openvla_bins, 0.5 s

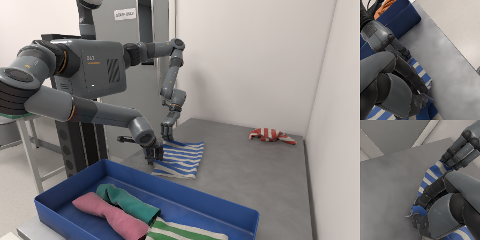R -120 180 848, 2 93 37, 23 -36 90, 0, tips 18 43 120, 25 59 123, 6 60 123, -14 58 121. L -64 88 1010, 0 95 30, 40 -28 87, 0, tips 17 -43 121, 24 -57 124, 6 -57 124, -13 -52 121. Base. Camera 1260, 0 -95 -32

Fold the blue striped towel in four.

129 128 130 128 128 128 0 128 130 128 128 125 127 128 126 128 128 127 128 128 128 128 128 128 128 0 128 128 128 128 128 128 128 128 128 128 128 128 128 128 128
